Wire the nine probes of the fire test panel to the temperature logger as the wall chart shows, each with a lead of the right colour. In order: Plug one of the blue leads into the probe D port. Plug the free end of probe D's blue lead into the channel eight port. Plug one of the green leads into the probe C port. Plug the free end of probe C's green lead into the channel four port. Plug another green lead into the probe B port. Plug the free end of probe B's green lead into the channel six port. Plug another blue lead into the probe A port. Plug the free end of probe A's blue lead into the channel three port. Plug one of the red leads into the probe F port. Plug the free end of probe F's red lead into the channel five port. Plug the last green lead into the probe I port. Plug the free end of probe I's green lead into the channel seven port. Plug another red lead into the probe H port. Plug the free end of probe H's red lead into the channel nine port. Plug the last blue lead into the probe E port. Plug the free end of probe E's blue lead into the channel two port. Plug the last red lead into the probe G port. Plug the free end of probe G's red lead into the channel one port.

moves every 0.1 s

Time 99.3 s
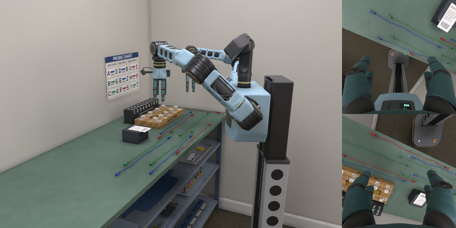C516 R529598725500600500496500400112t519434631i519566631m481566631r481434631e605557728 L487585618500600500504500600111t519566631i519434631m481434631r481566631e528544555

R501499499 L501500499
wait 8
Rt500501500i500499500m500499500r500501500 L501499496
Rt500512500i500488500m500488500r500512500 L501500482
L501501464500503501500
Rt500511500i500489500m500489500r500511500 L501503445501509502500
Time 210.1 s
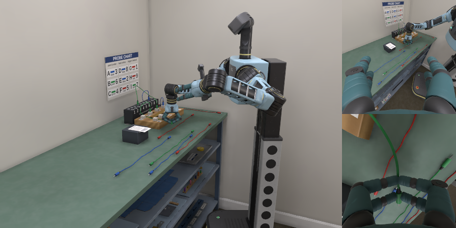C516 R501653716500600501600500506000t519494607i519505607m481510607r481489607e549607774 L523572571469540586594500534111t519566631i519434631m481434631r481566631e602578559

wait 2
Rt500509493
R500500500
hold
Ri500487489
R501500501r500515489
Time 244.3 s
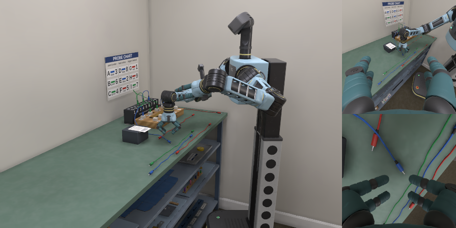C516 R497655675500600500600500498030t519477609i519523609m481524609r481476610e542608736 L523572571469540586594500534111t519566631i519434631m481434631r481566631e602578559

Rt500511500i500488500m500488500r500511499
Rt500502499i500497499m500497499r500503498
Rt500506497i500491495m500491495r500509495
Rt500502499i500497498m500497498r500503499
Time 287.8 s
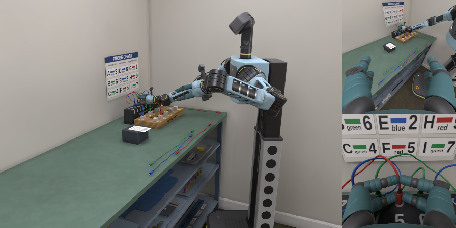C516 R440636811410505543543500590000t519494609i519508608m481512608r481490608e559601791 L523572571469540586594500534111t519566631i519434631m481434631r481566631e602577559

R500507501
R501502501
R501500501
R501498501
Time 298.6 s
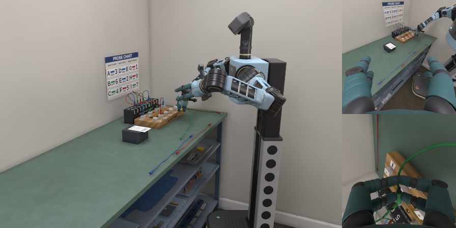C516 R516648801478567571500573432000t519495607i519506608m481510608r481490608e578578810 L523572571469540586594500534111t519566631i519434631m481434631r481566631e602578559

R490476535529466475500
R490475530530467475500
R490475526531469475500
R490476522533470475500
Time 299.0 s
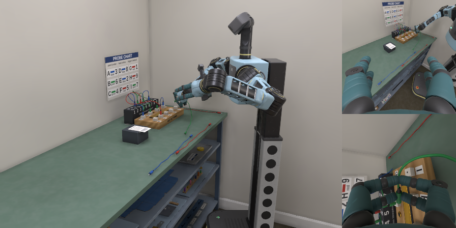C516 R512638814463547580549583473000t519495607i519506608m481510608r481490608e584575812 L523572571469540586594500534111t519566631i519434631m481434631r481566631e602578559

R491478519534472474500
R491480516535474474500
R492483514536476473500
R493487514537478473500
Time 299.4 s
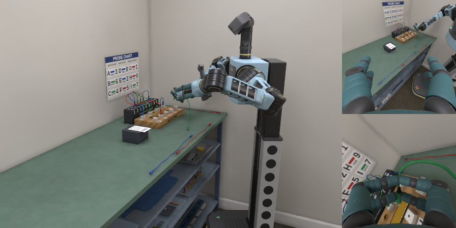C516 R508632819450530581571568518000t519495607i519506608m481510608r481490608e588574813 L523572571469540586594500534111t519566631i519434631m481434631r481566631e602578559

R495495514538481472500
R497503515538484472500
R500512515534488474500
R501519513528492479500
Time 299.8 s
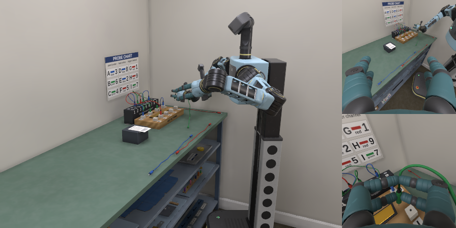C516 R506630825439511578579521558000t519495607i519506608m481510608r481490608e588575813 L523572571469541586594500534111t519566631i519434631m481434631r481566631e602578559

R502524510519496485500
R501523505e484510496
R501518502
R501510500
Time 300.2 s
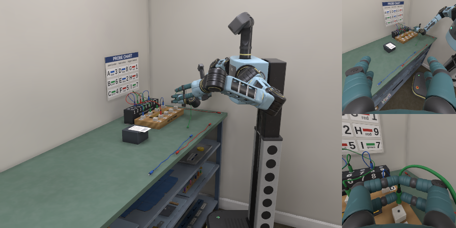C516 R506638827437505578578500563000t519495607i519506608m481510608r481490608e584578811 L523572571469541586594500534111t519566631i519434631m481434631r481566631e602578559

hold
hold
hold
hold
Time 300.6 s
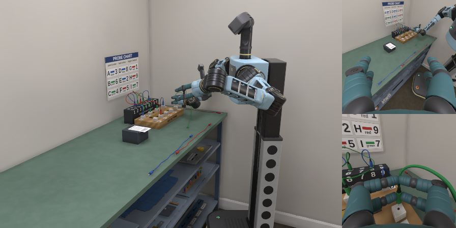C516 R506639827437506578578500563000t519495607i519506608m481510608r481490608e583579811 L523572571469541586594500534111t519566631i519434631m481434631r481566631e602578559

hold
R500502500500500499500
R500504500501500498500
R500506499
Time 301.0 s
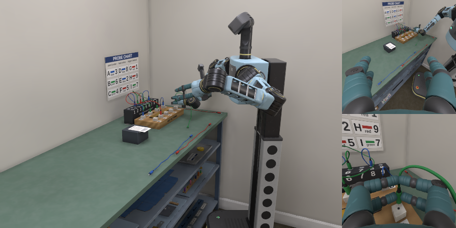C516 R506640827437506578578499563000t519495607i519506608m481510608r481490608e583579811 L523572571469541586594500534111t519566631i519434631m481434631r481566631e602578559

R500507500
R501507500
R501507500
R501506500
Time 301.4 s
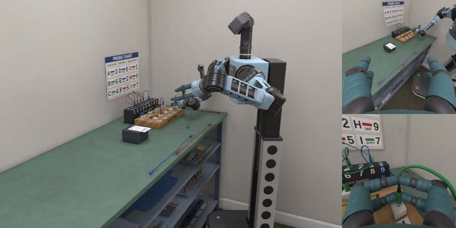C516 R506642827437506578578498563000t519495607i519506608m481510608r481490608e581580811 L523572571469541586594500534111t519566631i519434631m481434631r481566631e602578559

R501507500
R501508500
R501509501
R500509501
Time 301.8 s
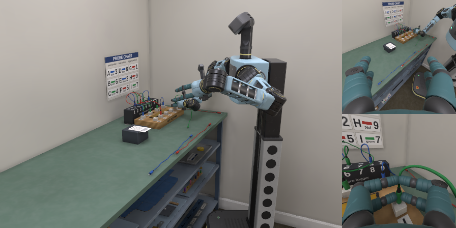C516 R506644827437506578578498563000t519495607i519506608m481510608r481490608e580581810 L523572571469540586594500534111t519566631i519434631m481434631r481566631e602578559

R501510501
R501511501
hold
R500506502
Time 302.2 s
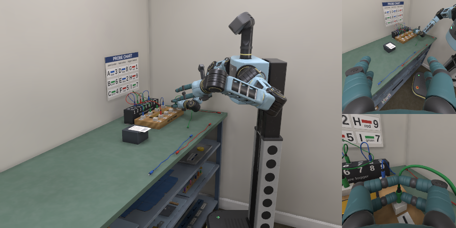C516 R506645826437506578578498563000t519495607i519506608m481510608r481490608e579582810 L523572571469540586594500534111t519566631i519434631m481434631r481566631e602578559

R500503502
R500501502
R500499502
R500498501
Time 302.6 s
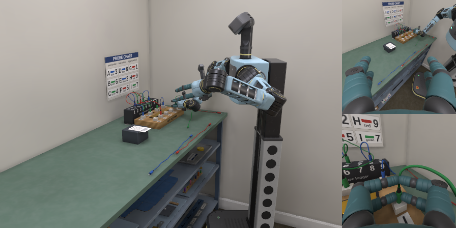C516 R506645826437506578578498563000t519495607i519506608m481510608r481490608e580582810 L523572571469540586594500534111t519566631i519434631m481434631r481566631e602578559

hold
hold
hold
Ri500486488
Rt500506495i500489491m500488491r500512491
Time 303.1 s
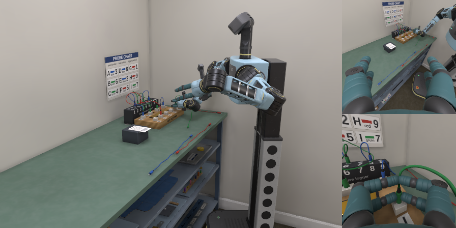C516 R506645826437506578578498563000t519495607i519506608m481510608r481490608e580582810 L523572571469541586594500534111t519566631i519434631m481434631r481566631e601578559

Rt500497499i500500497m500497497r500503497
Rt500489502i500510501m500506501r500494501
Rt500488501i500513501m500508501r500492501
Rt500488502i500514501m500509501r500492501
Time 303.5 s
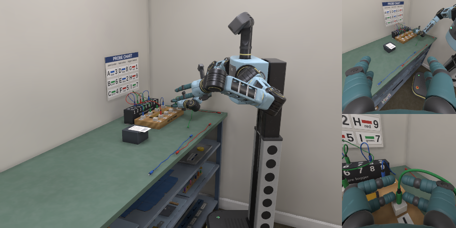C516 R506645826437506578578498563014t519484609i519514608m481515608r481484608e580582810 L523572571469541586594500534111t519566631i519434631m481434631r481566631e602578559

R501500501t500494501i500509501m500506501r500495501
Rt500498501i500503501m500502501
Rt500501500r500500501
R504499497i500499500
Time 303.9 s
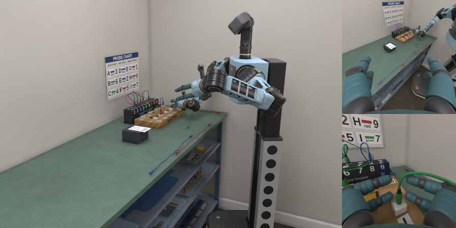C516 R506645827437506578578498563022t519481609i519519609m481519609r481481609e580582810 L523572571469541586594500534111t519566631i519434631m481434631r481566631e602578559

R507496492i500499500r500501500
R511492488
R513487485
R516483478496501500500
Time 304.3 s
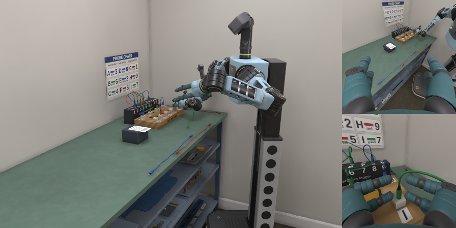C516 R509642822437506578578498563021t519482609i519519609m481519609r481482609e581580811 L523572571469541586594500534111t519566631i519434631m481434631r481566631e602578559

R519480468490504499500
R520488457480506495500
R518502447471507491500
R513517441464507488500
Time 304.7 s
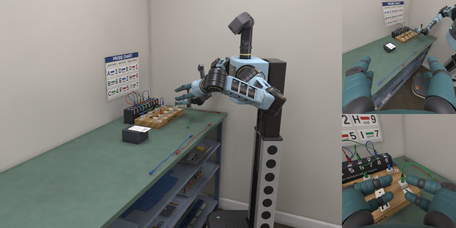C516 R515639810442524578581506558021t519482609i519519609m481519609r481482609e585577812 L523572571469540586594500534111t519566631i519434631m481434631r481566631e602578559

R510527438461507487500
R509531436459509487500
R509529435458513488500e479503495
R511524433458517488500e476503493
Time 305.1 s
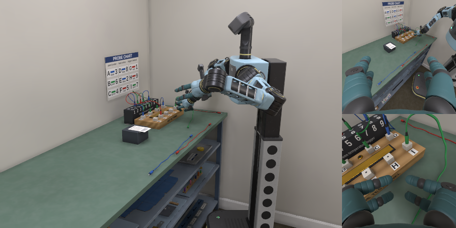C516 R519651786459569560589518541021t519482609i519519609m481519609r481482609e580578811 L523572571469541586594500534111t519566631i519434631m481434631r481566631e601578559

R512517431459520488500e476502493
R514509430460522488500e478502492
R515503429461523487500
R516499431464522486500
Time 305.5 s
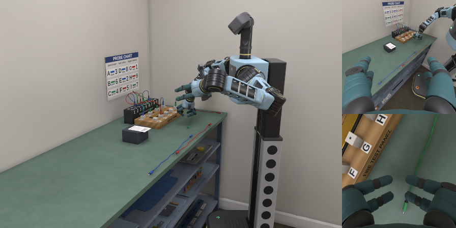C516 R523654765479591535598518513021t519482609i519519609m481519609r481482609e573579808 L523572571469541586594500534111t519566631i519434631m481434631r481566631e602578559

R515497435467519485500
R513499446473515487500
R510502460480510490500
R506504476488506494500
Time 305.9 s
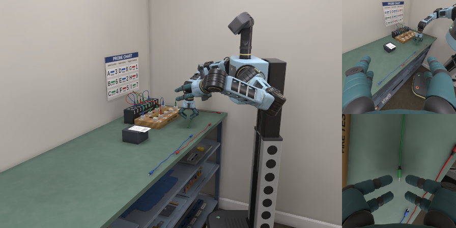C516 R528655744498600505599502490021t519482609i519519609m481519609r481482609e568581806 L523572571469540586594500534111t519566631i519434631m481434631r481566631e602578559

hold
R502502496497501499500
hold
hold
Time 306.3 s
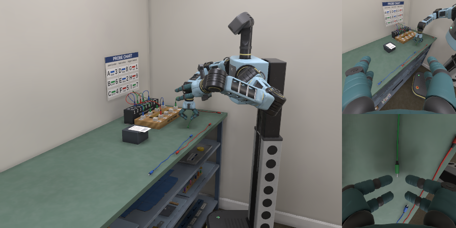C516 R529655742500600501599500488021t519482609i519519609m481519609r481482609e567582805 L523572571469540586594500534111t519566631i519434631m481434631r481566631e602578559

hold
R500505506t500505500i500495500m500495500r500505500
R500512512
R500520520499501500500t500505500i500495500m500495500r500505500
R501526525t500501499i500498499m500498499r500502499
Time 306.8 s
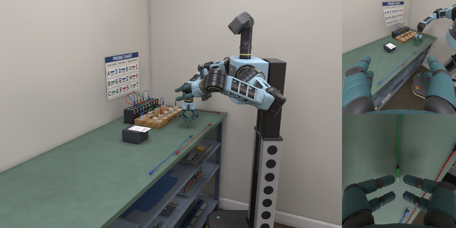C516 R529659745500600501599500488012t519486609i519514609m481514609r481486609e569582806 L523572571469540586594500534111t519566631i519434631m481434631r481566631e602578559

R501528523t500504497i500494496m500494496r500506496
R501527517t500502499i500498498m500497498r500502498
R501522509t500504499i500495497m500494497r500505497
R501518504t500498502i500502502m500502502r500498502
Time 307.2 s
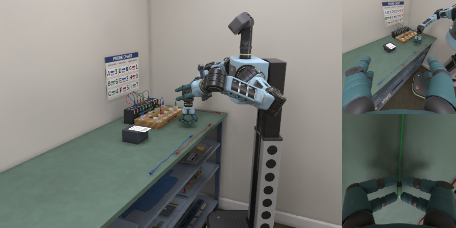C516 R528668751500600500599500488006t519489607i519511607m481510607r481490607e572583807 L523572571469541586594500534111t519566631i519434631m481434631r481566631e602578559

R501514501t500499501i500501502m500502502r500499502
R501512500t500498502
R501508500m500501501
Ri500500501r500499501
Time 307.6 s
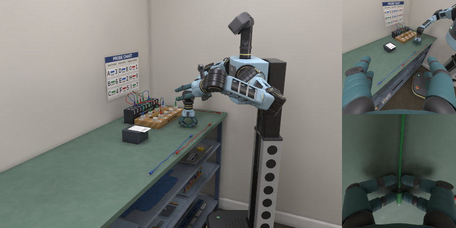C516 R528672751500600500599500488008t519488609i519512608m481512608r481488608e571584806 L523572571469540586594500534111t519566631i519434631m481434631r481566631e602578559

Rm500500501
hold
Rr500500501
Rt500500501
R501503501t500505501i500496501m500501501r500499501
R501504501
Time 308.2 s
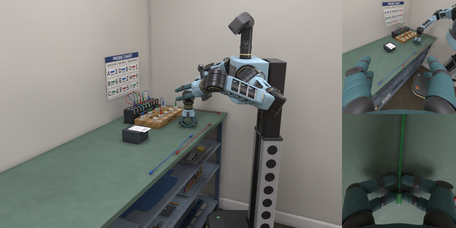C516 R528672751500600500599500488006t519489609i519511609m481512608r481488609e571584806 L523572571469540586594500534111t519566631i519434631m481434631r481566631e602578559

R501505501i500495501
Rt500505501i500495501
Rt500505500i500495500
Rt500501500i500499500
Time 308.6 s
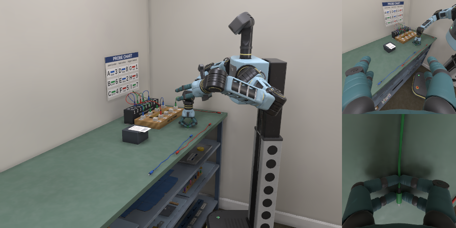C516 R528672751500600500599500488000t519494609i519508609m481513609r481487609e571585806 L523572571469540586594500534111t519566631i519434631m481434631r481566631e602578559

Rt500504497i500493495m500493496r500507496
R501504501499500500500t500507493i500487490m500487491r500513491
R501499501t500510491i500484486m500483487r500517487
R501492501m500485488
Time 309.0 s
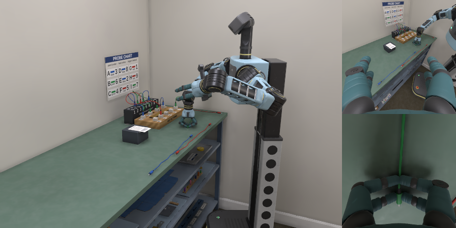C516 R528672751500600500599500488000t519495608i519506608m481510607r481489607e571585806 L523572571469540586594500534111t519566631i519434631m481434631r481566631e602578559

R501483502i500485488r500515489
R501475502t500509493i500486488
R496468505501499502500
R487463512503497505500
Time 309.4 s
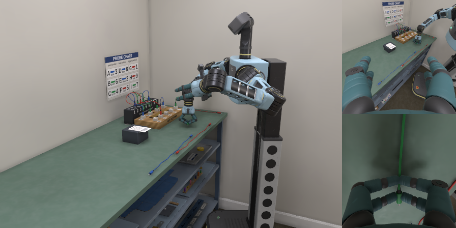C516 R528665752499600500599501488000t519495607i519506608m481510607r481490608e573582808 L523572571469540586594500534111t519566631i519434631m481434631r481566631e602578559

R476460523507494509500
R470459536513492513500
R467460546520491514500
R469462554526491515500
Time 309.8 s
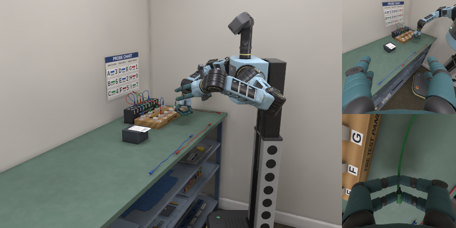C516 R518651762486598511599515497000t519495608i519506608m481510607r481490608e577577810 L523572571469540586594500534111t519566631i519434631m481434631r481566631e602578559

R472464559530492514500
R475464562533494513500
R477463562535497513500
R477461560536498513500
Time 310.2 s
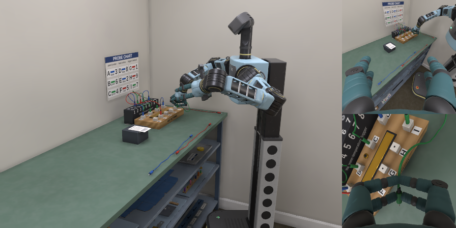C516 R509639783469585542595528512000t519495608i519506608m481510607r481490608e579574811 L523572571469540586594500534111t519566631i519434631m481434631r481566631e602578559

R475459557535498513500
R471456554534497513500
R465456550531494514500
R458457545528490514500
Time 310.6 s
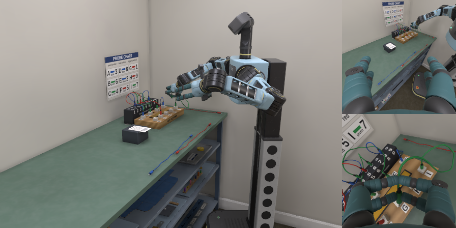C516 R498624802456558569590535528000t519495608i519506607m481510607r481490608e580573811 L523572571469540586594500534111t519566631i519434631m481434631r481566631e602578559

R451460538525485512500
R445463533522480511500r500515488e497495500
R440466528521476509500
R437469525520472508500
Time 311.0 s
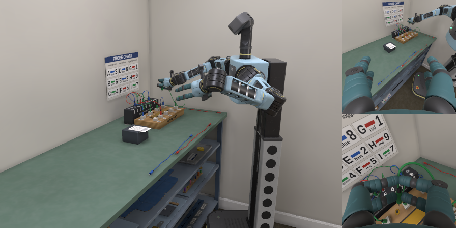C516 R479611814437533570577535553000t519495608i519506607m481510607r481490608e579572811 L523572571469541586594500534111t519566631i519434631m481434631r481566631e602578559

R436477525522470506500
R437489527524469504500
R445508530525473502500
R458531531524480499500
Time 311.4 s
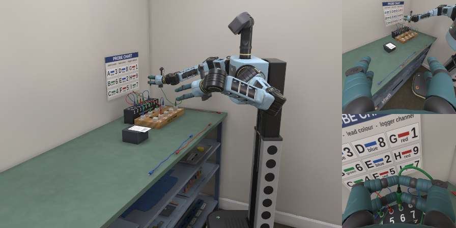C516 R457605822415512552553521582000t519495608i519506607m481510607r481490608e575574810 L523572571469541586594500534111t519566631i519434631m481434631r481566631e602578559

R473547528520487497500m500486489
R486553520515493496500
R495547512509496497500
R500537506
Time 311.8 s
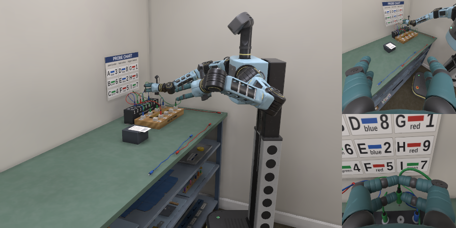C516 R449620830410506544544502590000t519495608i519506607m481510607r481490608e567581805 L523572571469541586594500534111t519566631i519434631m481434631r481566631e602578559

R502528502
R502523500501500500500
R501518500
hold
